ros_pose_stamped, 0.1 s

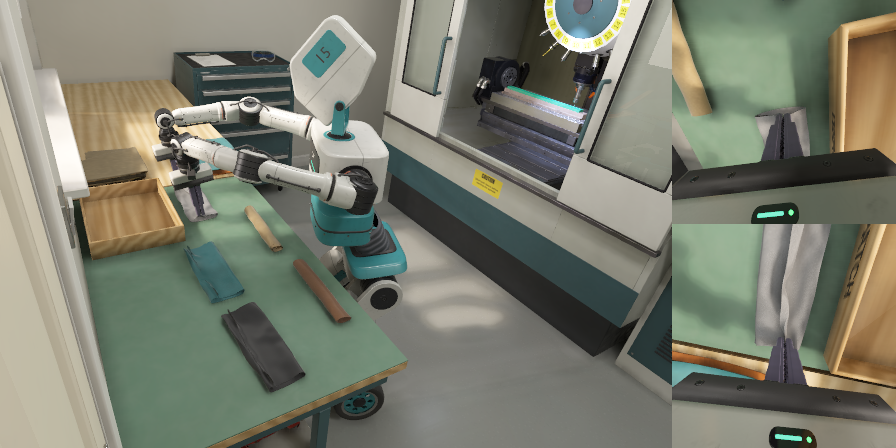R 604 -289 30, -13 -5 -99, 93 34 -14, 3. L 520 -71 30, -12 -10 -99, 93 33 -14, 3. Base. Camera 363 1351 837, -19 -84 -51, -98 17 8
right_pose: {position: {x: 0.6039, y: -0.2894, z: 0.0302}, orientation: {x: -0.571, y: -0.818, z: 0.057, w: 0.041}}
right_gripper: {position: 0.0027}
left_pose: {position: {x: 0.5199, y: -0.0713, z: 0.0299}, orientation: {x: -0.574, y: -0.815, z: 0.074, w: 0.019}}
left_gripper: {position: 0.0026}
base: {forward: 0.0000, left: 0.0000, turn_left: 0.000}

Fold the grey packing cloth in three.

right_pose: {position: {x: 0.6040, y: -0.2893, z: 0.0311}, orientation: {x: -0.571, y: -0.818, z: 0.057, w: 0.041}}
right_gripper: {position: 0.0177}
left_pose: {position: {x: 0.5199, y: -0.0713, z: 0.0310}, orientation: {x: -0.574, y: -0.815, z: 0.074, w: 0.019}}
left_gripper: {position: 0.0126}
base: {forward: 0.0001, left: 0.0001, turn_left: 0.000}
